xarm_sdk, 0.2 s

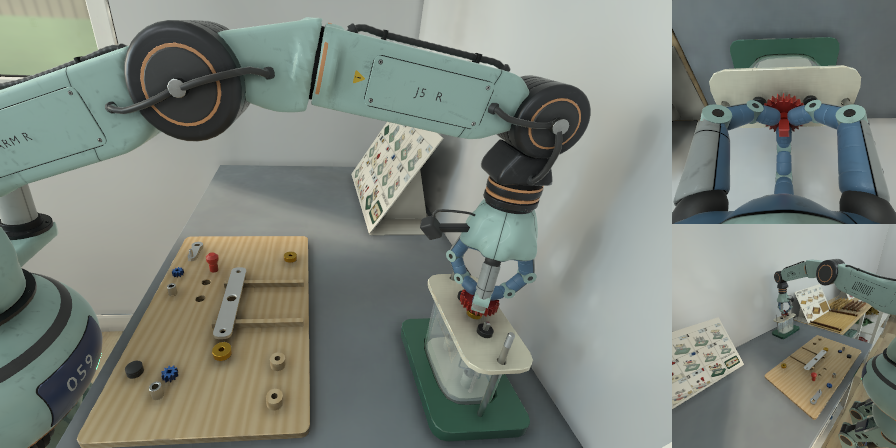R 688 -46 162, 1 0 -100, 52 85 0, 11, tips 0 -13 131, 12 7 131, -12 7 131. Base. Camera 442 -410 492, 9 86 -49, 100 -8 4
arm.set_servo_cartesian([688.3, -46.4, 162.1, 180.0, 0.4, 148.4])
arm.set_gripper_position(65)
arm.move_thumb(0.0, -13.3, 131.1)
arm.move_index(11.7, 6.7, 130.9)
arm.move_middle(-11.7, 6.7, 130.9)
base.move(0.0, 0.0, 0.0)

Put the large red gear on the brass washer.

arm.set_servo_cartesian([688.3, -46.4, 158.1, 179.9, 0.5, 148.3])
arm.set_gripper_position(0)
arm.move_thumb(0.0, -4.3, 125.0)
arm.move_index(-2.2, -0.4, 120.8)
arm.move_middle(1.3, -1.2, 120.9)
